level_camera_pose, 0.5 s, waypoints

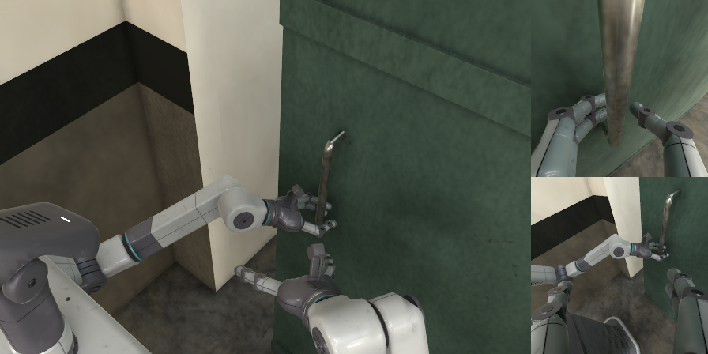R 36 752 494, -29 55 79, 96 19 22, 126, tips 0 -75 146, 12 74 147, -12 74 147. L 150 994 800, 87 41 26, 29 0 -96, 27, tips 0 23 145, 12 -22 147, -12 -22 147. Camera 2014, 0 73 68, 100 0 0
R509688374471555579596519522126t500500500i500500500m500500500 L538748450587541526529500404027t500500500i500500500m500500500

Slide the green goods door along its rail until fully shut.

L538749451587541526529500404010t500491500i500509500m500509500
